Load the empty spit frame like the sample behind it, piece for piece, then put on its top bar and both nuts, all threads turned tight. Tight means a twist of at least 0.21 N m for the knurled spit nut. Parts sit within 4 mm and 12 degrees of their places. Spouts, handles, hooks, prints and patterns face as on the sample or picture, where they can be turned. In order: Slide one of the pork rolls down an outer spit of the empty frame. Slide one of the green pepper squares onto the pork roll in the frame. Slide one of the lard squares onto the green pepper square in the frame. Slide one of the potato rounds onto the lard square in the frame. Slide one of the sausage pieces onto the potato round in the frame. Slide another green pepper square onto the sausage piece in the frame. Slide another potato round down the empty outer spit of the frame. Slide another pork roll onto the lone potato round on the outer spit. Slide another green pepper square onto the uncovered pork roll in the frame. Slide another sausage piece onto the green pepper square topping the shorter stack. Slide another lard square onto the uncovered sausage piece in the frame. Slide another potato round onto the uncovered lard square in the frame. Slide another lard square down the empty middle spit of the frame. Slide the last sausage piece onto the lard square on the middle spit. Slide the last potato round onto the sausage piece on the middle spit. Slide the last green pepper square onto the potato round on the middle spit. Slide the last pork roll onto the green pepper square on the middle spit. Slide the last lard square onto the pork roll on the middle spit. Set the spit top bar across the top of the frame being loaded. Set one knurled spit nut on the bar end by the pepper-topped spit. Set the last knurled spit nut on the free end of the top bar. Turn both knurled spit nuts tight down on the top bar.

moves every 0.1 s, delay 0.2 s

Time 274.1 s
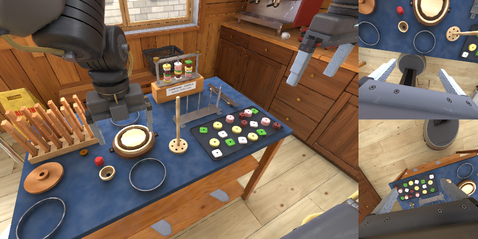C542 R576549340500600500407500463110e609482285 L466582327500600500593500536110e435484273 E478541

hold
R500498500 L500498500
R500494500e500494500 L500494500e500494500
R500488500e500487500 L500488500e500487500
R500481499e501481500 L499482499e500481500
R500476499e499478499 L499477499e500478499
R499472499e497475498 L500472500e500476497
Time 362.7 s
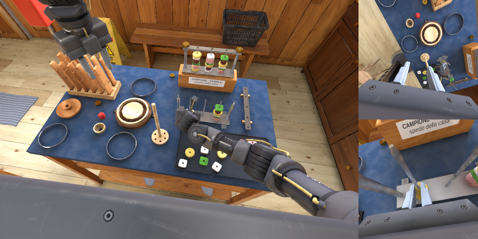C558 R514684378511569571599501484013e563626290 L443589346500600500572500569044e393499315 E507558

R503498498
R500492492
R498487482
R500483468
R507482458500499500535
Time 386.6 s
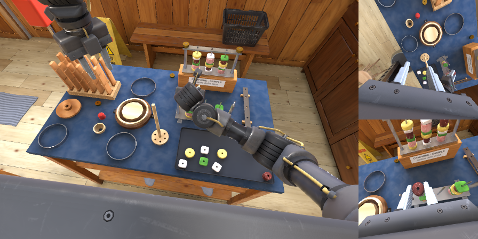C558 R514647377512571570599500484029e570620295 L443589346500600500572500569044e393499315 E507558

R500509500
R500509500e497505495
R500509499500500500510
R500507499500500500509
hold
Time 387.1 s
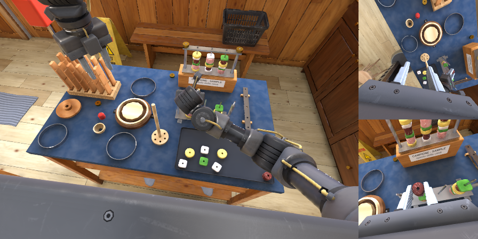C558 R514652377511571570599500484029e569622294 L443589346500600500572500569044e393499315 E507558

hold
R500497501
R500485500
R500474500
R501479500
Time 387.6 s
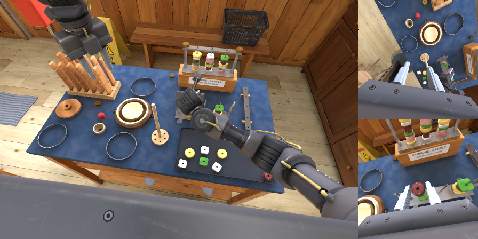C558 R514649377511571570599500484038e569621294 L443589346500600500572500569044e393499315 E507558

hold
hold
R500500500500500500475
hold
hold
hold
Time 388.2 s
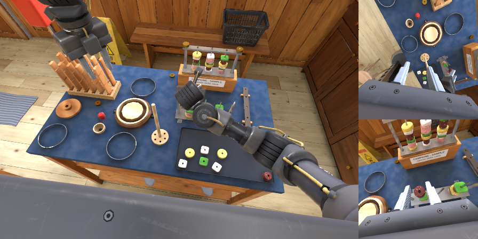C558 R514645377511571570599500484038e570620295 L443589346500600500572500569044e393499315 E507558

hold
hold
R500501500
R500507500
R500516500
R500529499
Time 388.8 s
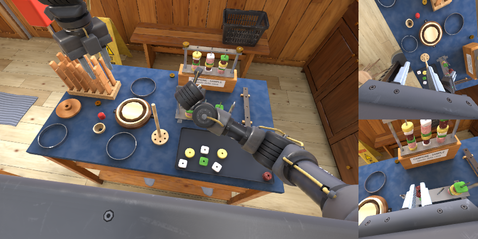C558 R514646377511571570599500484013e570620295 L443589346500600500572500569044e393499315 E507558

R500540499
R501547499e492514486
R501547500e490513485
R501537500
R501525500
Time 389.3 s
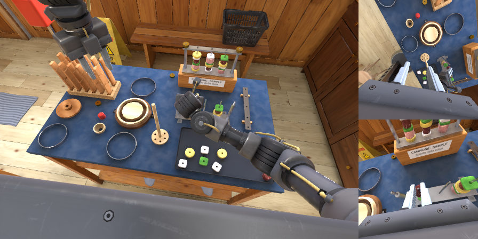C558 R514662377511570570599500484013e567625291 L443589346500600500572500569044e393499315 E507558

R501514499
hold
hold
hold
hold
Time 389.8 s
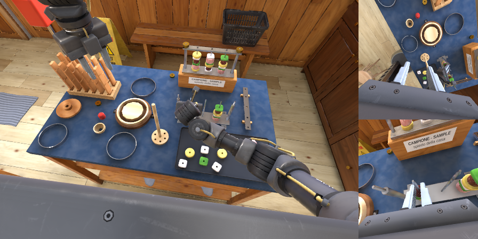C558 R514669378511570571599500484013e566626290 L443589346500600500572500569044e393499315 E507558

R502501500
R502495498
R500492492
R498489484
R497487470
R499488459500501500531
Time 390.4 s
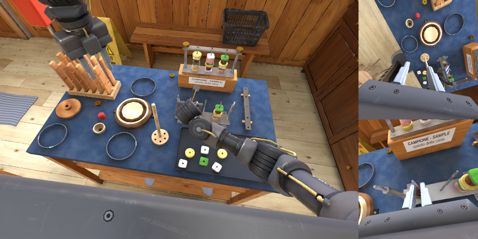C558 R514667374511571570599500484013e569625289 L443589346500600500572500569044e393499314 E507558

R507498453
R515509455500502500500
R520516456
R522518456499502500500
R523519457499503500500
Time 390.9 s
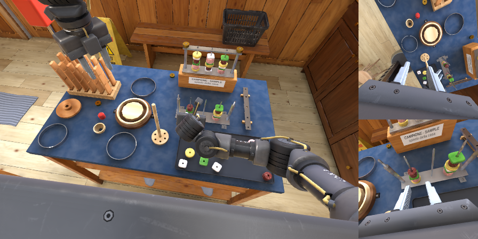C558 R517666354512570570598501482044e582619294 L443589346500600500572500569044e393499315 E507558

R522519458e504478519
R520517462500502499500e498479519
R518514467499502499500
R513509476
R508505485500502500500
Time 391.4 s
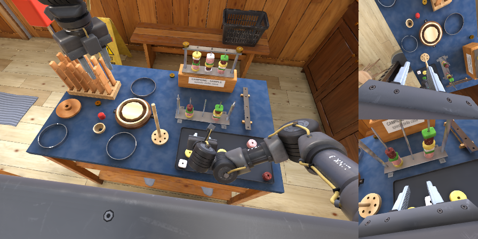C558 R528676331515570569598500479044e586608303 L443589346500600500572500569044e393499315 E507558

R504503493e501499501
R501503497
R500502499499500500500
hold
hold
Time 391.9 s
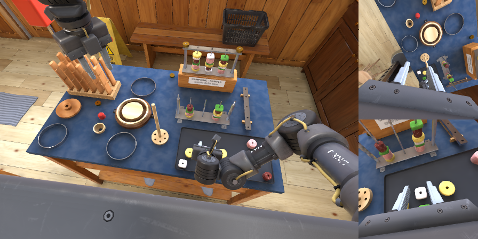C558 R530677327516571569597500477044e586607304 L443589346500600500572500569044e393499315 E507558

hold
R500512500
R500524500500501500500
R500527499
R500521500
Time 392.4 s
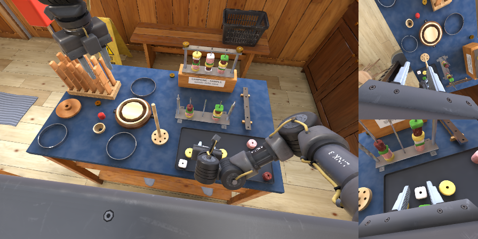C558 R530681327516571569597500477044e586611300 L443589346500600500572500569044e393499315 E507558

R500513500
hold
hold
R500499500500500500486
hold
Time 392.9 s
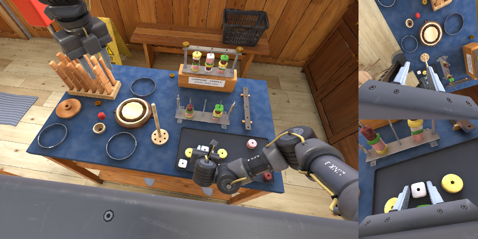C558 R530688327517571569597500476044e586615297 L443589346500600500572500569044e393499315 E507558

hold
hold
R500499500500500500493
R500491500
R500481502
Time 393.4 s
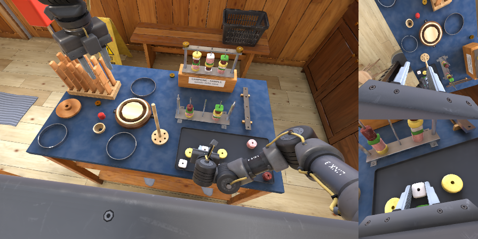C558 R530688327517571569597500476034e586615297 L443589346500600500572500569044e393499315 E507558

R496469510500499500500
R492463521
R488463530500498500500
R486466536
R485467539501498500500
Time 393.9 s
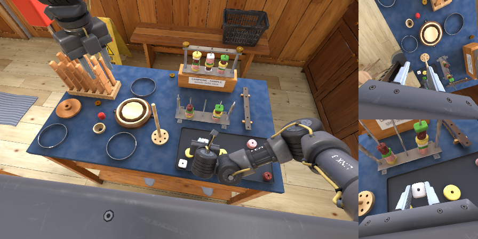C558 R527673335516571568598500478033e589611300 L443589346500600500572500569044e393499315 E507558

R485467539501497500500
R484467539501497500500
R485468539501498500500
R485469541501498500500
R485473542501498500500
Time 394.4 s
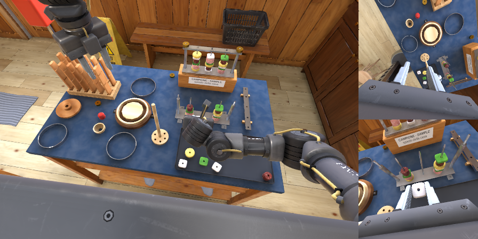C558 R520656355513571569598500482033e585617296 L443589346500600500572500569044e393499315 E507558

R487482541
R490491538e468507497
R493497529e474506497
R496499518e485502499
R498500508e495500500
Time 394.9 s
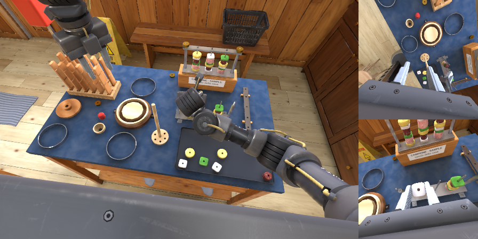C558 R515648375512571569599500484033e570621294 L443589346500600500572500569044e393499315 E507558

Re498501499
R499501499500499501500
hold
R500501500500500500500
hold
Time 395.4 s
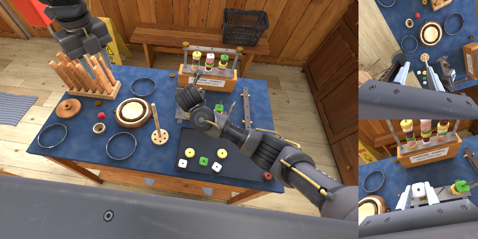C558 R514648377511571570599500484033e568621294 L443589346500600500572500569044e393499315 E507558

hold
R500503500
R500507500
R500511500
R500512500
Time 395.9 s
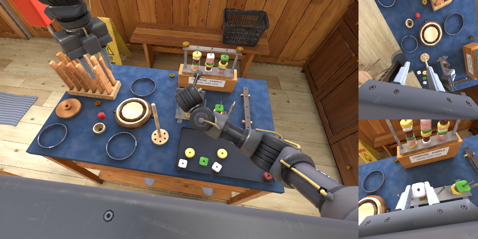C558 R514650377511571570599500484033e568622294 L443589346500600500572500569044e393499315 E507558

R500513500
R500515499
R501522500
R500527500
R500531500
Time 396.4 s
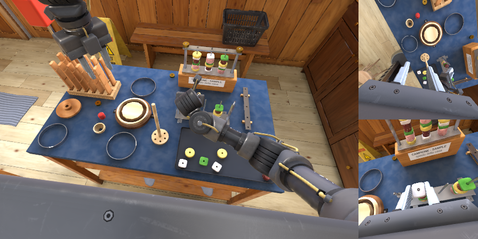C558 R514656377511570570599500484033e567624292 L443589346500600500572500569044e393499315 E507558

R501531500
R501525500
R501517500
R500510500
R500506500
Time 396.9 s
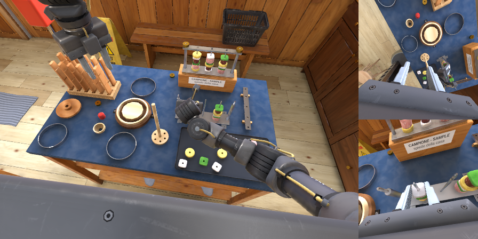C558 R514668377511570570599500484033e565626288 L443589346500600500572500569044e393499315 E507558

hold
hold
R500502500
R500499500499500500510
R500499500499500500508
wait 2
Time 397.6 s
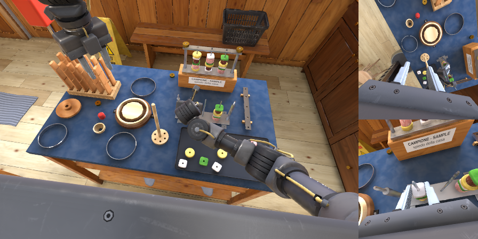C558 R514668377512571570599500484033e565626288 L443589346500600500572500569044e393499315 E507558

hold
hold
R501499499
R500496492
R498492483
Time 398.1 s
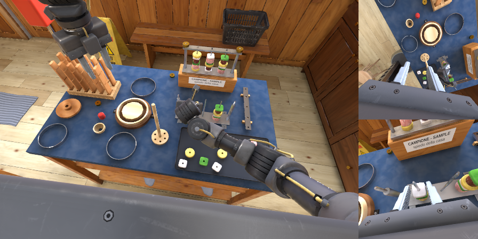C558 R514668377511571570599500484041e565626288 L443589346500600500572500569044e393499315 E507558

R496488469
R495488459500500500512
R497498453
R500509451
R502516451e509485515
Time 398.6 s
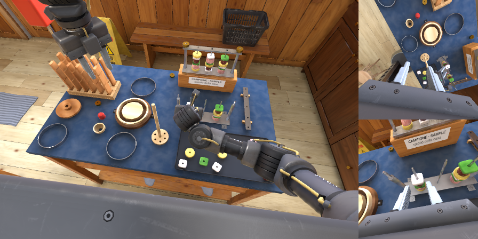C558 R512663363511570570599501484044e574623291 L443589346500600500572500569044e393499315 E507558

R503518452
R502519451
R502518453
R503517458
R503514464
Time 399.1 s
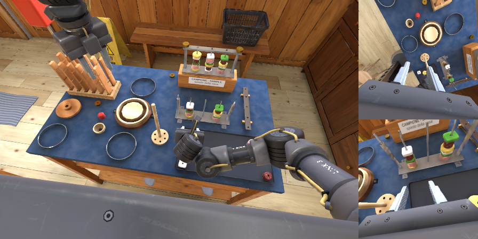C558 R513671338511570570599501484053e574613301 L443589346500600500572500569044e393499315 E507558

R502509474e491495505
R500505483e497498502
R500503492e501501499
R500502497e503503498
hold
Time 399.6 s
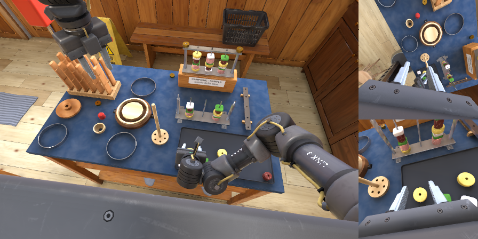C558 R514677323511570570599500484053e570610305 L443589346500600500572500569044e393499315 E507558

hold
hold
R498512500
R496524500
R497527500
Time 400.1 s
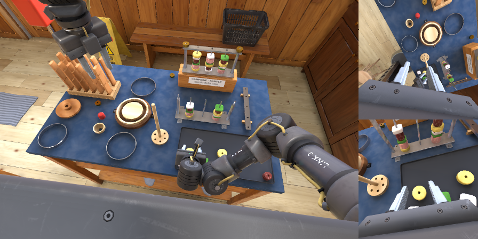C558 R513677323511571570599500484053e571611303 L443589346500600500572500569044e393499315 E507558

R499522500
R500513500
hold
hold
R501500500500500500483
